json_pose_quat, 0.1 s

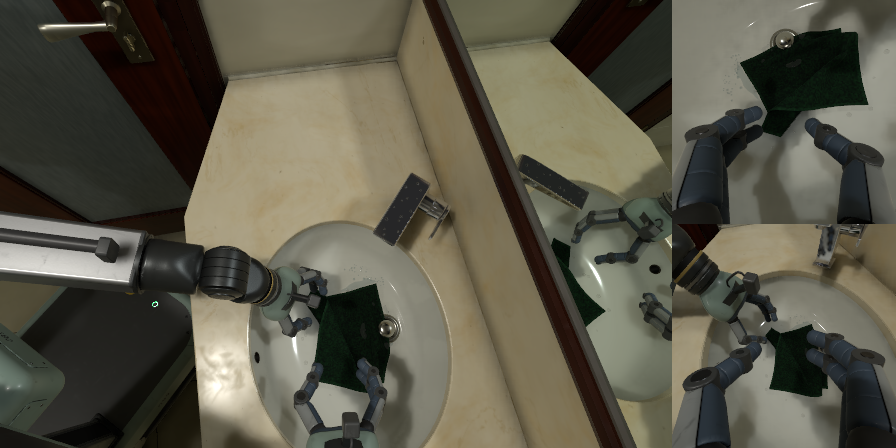R 349 -601 872, 67 42 -61, 53 -85 0, 50, tips 0 -34 146, 12 33 147, -12 33 147. L 422 -499 745, 21 -43 -88, -96 -26 -10, 47, tips 0 32 145, 12 -32 147, -12 -32 147. Camera 346 -554 1451, 32 14 -94, 54 -84 6
{"right": {"position": [0.349, -0.601, 0.872], "rotation": [0.120, -0.863, -0.248, -0.422], "gripper": 0.050, "thumb": [0.000, -0.034, 0.146], "index": [0.012, 0.033, 0.147], "middle": [-0.012, 0.033, 0.147]}, "left": {"position": [0.422, -0.499, 0.745], "rotation": [0.106, 0.763, -0.598, 0.223], "gripper": 0.047, "thumb": [0.000, 0.032, 0.145], "index": [0.012, -0.032, 0.147], "middle": [-0.012, -0.032, 0.147]}}

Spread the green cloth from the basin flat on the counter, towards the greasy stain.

{"right": {"position": [0.349, -0.600, 0.847]}, "left": {"position": [0.423, -0.499, 0.720], "gripper": 0.046}}
